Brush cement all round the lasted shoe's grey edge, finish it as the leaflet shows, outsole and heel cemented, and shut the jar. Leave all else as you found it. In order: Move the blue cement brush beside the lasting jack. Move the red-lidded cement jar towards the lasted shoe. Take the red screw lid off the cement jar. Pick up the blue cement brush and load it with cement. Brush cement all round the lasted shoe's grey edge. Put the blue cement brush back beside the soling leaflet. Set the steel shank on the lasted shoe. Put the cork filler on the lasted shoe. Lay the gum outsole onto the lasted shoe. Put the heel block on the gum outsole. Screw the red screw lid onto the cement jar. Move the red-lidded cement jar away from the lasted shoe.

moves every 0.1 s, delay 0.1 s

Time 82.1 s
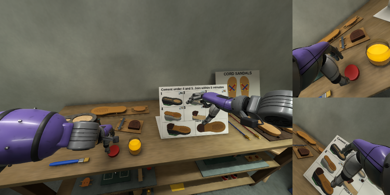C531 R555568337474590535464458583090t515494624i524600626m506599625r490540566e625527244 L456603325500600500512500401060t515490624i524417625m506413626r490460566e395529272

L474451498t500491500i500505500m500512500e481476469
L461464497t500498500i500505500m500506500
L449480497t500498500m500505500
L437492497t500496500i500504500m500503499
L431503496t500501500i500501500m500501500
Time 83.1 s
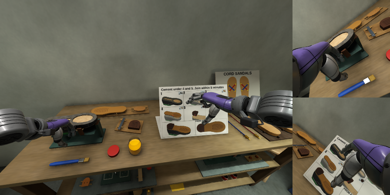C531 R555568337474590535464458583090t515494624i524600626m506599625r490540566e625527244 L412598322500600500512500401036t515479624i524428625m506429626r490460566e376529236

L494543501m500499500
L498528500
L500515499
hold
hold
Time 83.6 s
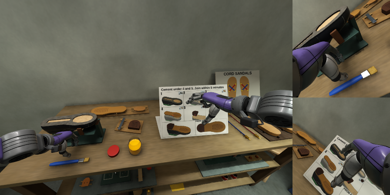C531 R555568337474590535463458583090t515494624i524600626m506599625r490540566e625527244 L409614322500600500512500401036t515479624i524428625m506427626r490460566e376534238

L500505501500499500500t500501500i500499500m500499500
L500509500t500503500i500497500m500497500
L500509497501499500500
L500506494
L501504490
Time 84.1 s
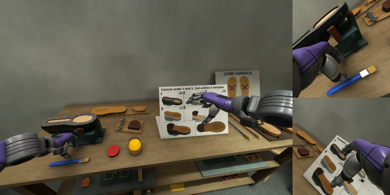C531 R555568337474590535464458583090t515494624i524600626m506599625r490540566e625527244 L409617321500600500513500401041t515481624i524425625m506425626r490460566e377535239

L502502489
L502502490
L501504492
L501506494
L501507497
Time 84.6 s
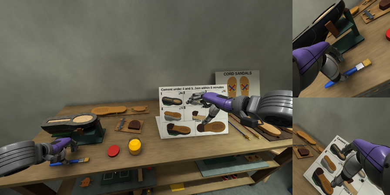C531 R555568337474590535463458583090t515494624i524600626m506599625r490540566e625527244 L410619316500600501514501401042t515482624i524425625m506425626r490460566e376537235

L500505499
hold
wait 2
L500501500
L500503500
L500504500
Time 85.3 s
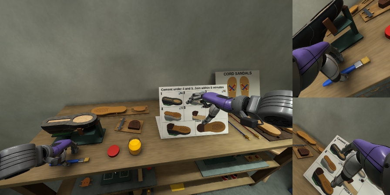C531 R555568337474590535463458583090t515494624i524600626m506599625r490540566e625527244 L410620316500600501514501401042t515482624i524425625m506425626r490460566e376537235

L500505499499500500500
L500505499
L500505499
L500500500t500494500i500505500m500505500
hold
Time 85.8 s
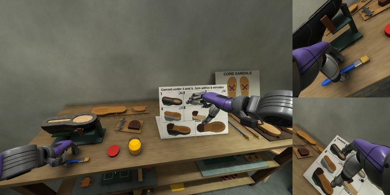C531 R555568337474590535464458583090t515494624i524600626m506599625r490540566e625527244 L410622316500600500514500401042t515482624i524425625m506425625r490460566e376538236

Li500505500m500505500
Lt500496500i500505500m500505500
Lt500496500i500505500m500505500
Lt500496500i500505500m500505500
Lt500496500i500505500m500505500
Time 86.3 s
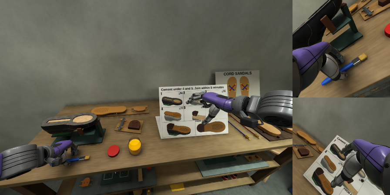C531 R555568337474590535464458583090t515494624i524600626m506599625r490540566e625527244 L410622316500600500514500401028t515475624i524433625m506432625r490460566e376538236

L500500499t500495500i500505500m500505500
Lt500495500i500505500m500505500
Lt500495500i500505500m500505500
Lt500495500i500505500m500505500
Lt500495500i500506500m500505500
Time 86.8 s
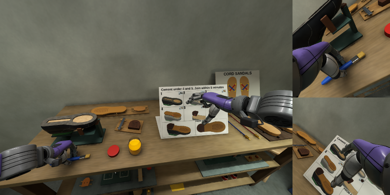C531 R555568337474590535463458583090t515494624i524600626m506599625r490540566e625527244 L410622315500600500514500401015t515470625i524440626m506440625r490460566e376538236

Lt500499500i500501500m500506500
Lt500493498i499503499m500502499
Lt501485495i498506497m499505497r500500498
L500501500t502477492i498510496m499507495r500500497
Lm499509495
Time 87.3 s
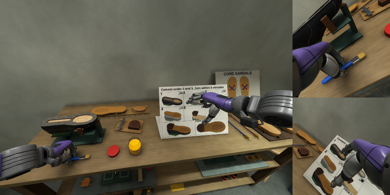C531 R555568337474590535464458583090t515494624i524600626m506599625r490540566e625527244 L410622315500600500514500401011t515469625i524442626m506443626r490460566e376538236

Li498511496m500510495r500500497
Lr500500497
hold
Lr500499497
L500499500
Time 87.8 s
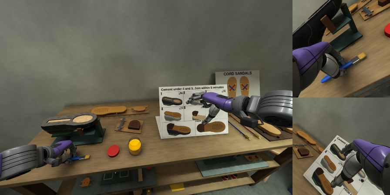C531 R555568337474590535463458583090t515494624i524600626m506599625r490540566e625527244 L410622315500600500514500401010t515468624i524443625m507443625r490460561e376538236

L500496499
L500491498t503479492r500499497
L502482497500502500500
L506473498500506501500
L513465500499515504500r500499499
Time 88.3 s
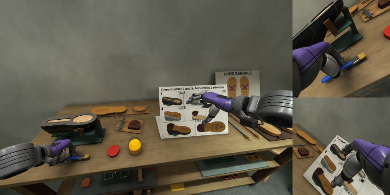C531 R555568337474590535463458583090t515494624i524600626m506599625r490540566e625527244 L410618315500600500513500401010t515467624i524443625m507443625r490458557e375537234

L520460502499524507500
L527455505499533510500
L533453507500539511500e502483512
Re500500500 L536452507503543510500e504480514
L536452507505543508500
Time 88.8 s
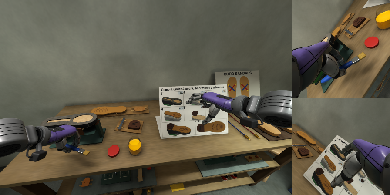C531 R555568337474590535463458583090t515494624i524600626m506599625r490540566e625527244 L421597316486599502466498406010t515467624i524443625m507443625r490457556e375532234

L535451507508543507500
L535451507511543506500
L536452507514543504500
L537455507518542502500
L539469508521539499500e504496511
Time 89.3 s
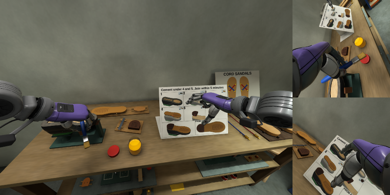C531 R555568337474590535463458583090t515494624i524600626m506599625r490540566e625527244 L440572321486594531410501456010t515467624i524443625m507443625r490457556e378524240

L542487509523535498500
L548506512527532496500
L551520513530529495500
L551528512532525494500
L549529511532520493500
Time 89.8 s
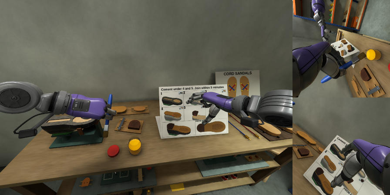C531 R555568337474590535464458583090t515494624i524600626m506599625r490540566e625527244 L465565327520571568402508520010t515467624i524443625m507443625r490457556e380527249

L543529510529515493500
L536529509525511494500
L525524506518507496500
L513518503510503498500
L504509501505500499500e504512500
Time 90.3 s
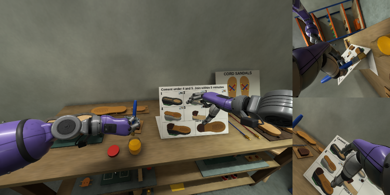C531 R555568337474590535463458583090t515494624i524600626m506599625r490540566e625527244 L486577332545531583412501547010t515467624i524443625m507443625r490457556e387552258

Le501504499
hold
hold
L500504499
L500508498
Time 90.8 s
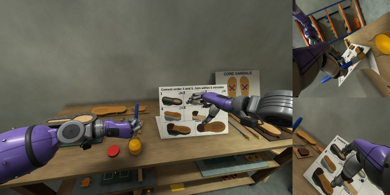C531 R555568337474590535463458583090t515494624i524600626m506599625r490540566e625527244 L487580333546527585412500547010t515467624i524443625m507443625r490457556e388555258

L498515497
L497520496499501500500
L497524495
L497525495e502516491
L497525494
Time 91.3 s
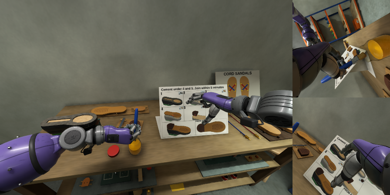C531 R555568337474590535463458583090t515494624i524600626m506599625r490540566e625527244 L486588331546528584412500548010t515467624i524443625m507443625r490457556e388562255

L497522495
L498518496
L499511498
L499506499
hold
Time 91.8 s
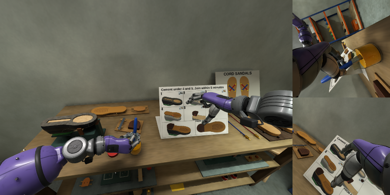C531 R555568337474590535463458583090t515494624i524600626m506599625r490540566e625527244 L485598329547528584412501548010t515467624i524443625m507443625r490457556e390569251

hold
L500499500
L500495501
L501489502
L502482504
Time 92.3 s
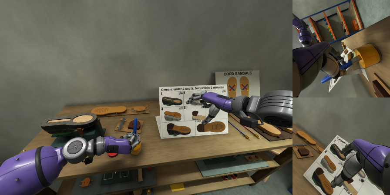C531 R555568337474590535463458583090t515494624i524600626m506599625r490540566e625527244 L485598329546528584412500548010t515467624i524443625m507443625r490457556e390569251

L503475505
L504467507
L503461508500499500500
L499455509500496499500
L494453508499493499500
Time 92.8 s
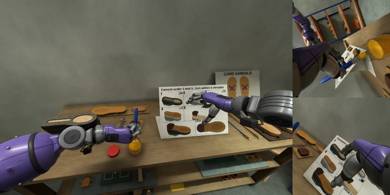C531 R555568337474590535464458583090t515494624i524600626m506599625r490540566e625527244 L487583332546528584412500548010t515467624i524443625m507443625r490457556e388559256

L487459507499491498500e490450502
L482466506499490498500e491448497
L472475509499487498500
L460481513499485497500
L449488516498483497500
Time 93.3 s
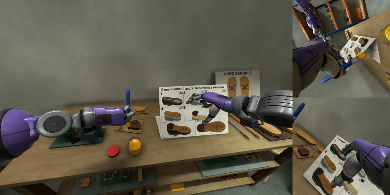C531 R555568337474590535464458583090t515494624i524600626m506599625r490540566e625527244 L478564336532528591405504532010t515467624i524443625m507443625r490457556e383534256

L441496518498481497500
L438498519499481497500
L437501519499481497500
L443501518498483497500
L453500515499486497500
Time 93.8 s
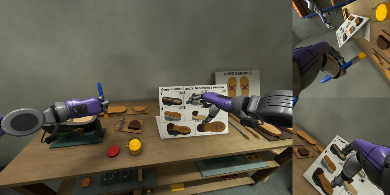C531 R555568337474590535463458583090t515494624i524600626m506599625r490540566e625527244 L447561345503529596401510500010t515467624i524443625m507443625r490457556e378527243

L465500511499489498500
L475500508499492499500
L486500505
L494501502
L498500501500499500500
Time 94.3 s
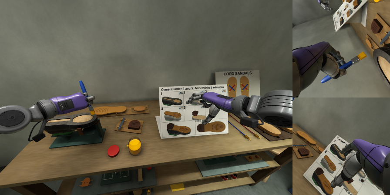C531 R555568337474590535464458583090t515494624i524600626m506599625r490540566e625527244 L430561351487531594402513482010t515467624i524443625m507443625r490457556e377526240

hold
L501500500
hold
L500502500
L499505500
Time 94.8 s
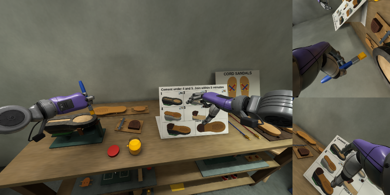C531 R555568337474590535463458583090t515494624i524600626m506599625r490540566e625527244 L429561351487531594403513482010t515467624i524443625m507443625r490457556e377525240

L499510500
L498514500
L498514501501500501500
L498512504
L499507508500500500500
